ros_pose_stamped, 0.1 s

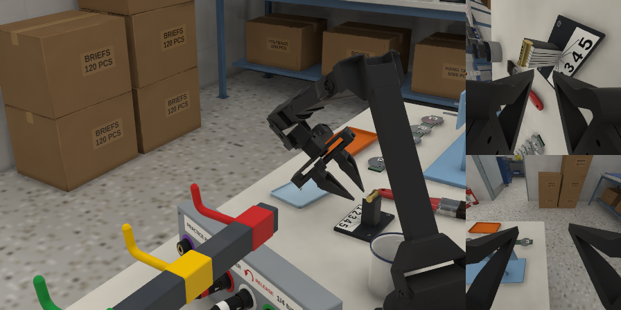R 267 -477 295, 95 7 -31, 10 -99 8, 66. L 346 207 60, -71 -25 -66, 56 38 -74, 24. Camera -187 1095 610, 63 -65 -42, -73 -69 -3
right_pose: {position: {x: 0.2670, y: -0.4775, z: 0.2954}, orientation: {x: 0.808, y: 0.063, z: 0.586, w: 0.003}}
right_gripper: {position: 0.0660}
left_pose: {position: {x: 0.3458, y: 0.2074, z: 0.0605}, orientation: {x: -0.460, y: -0.786, z: 0.315, w: 0.266}}
left_gripper: {position: 0.0245}

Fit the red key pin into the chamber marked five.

right_pose: {position: {x: 0.2670, y: -0.4775, z: 0.2954}, orientation: {x: 0.808, y: 0.063, z: 0.586, w: 0.004}}
left_pose: {position: {x: 0.3613, y: 0.2076, z: 0.0505}, orientation: {x: -0.364, y: -0.863, z: 0.224, w: 0.270}}
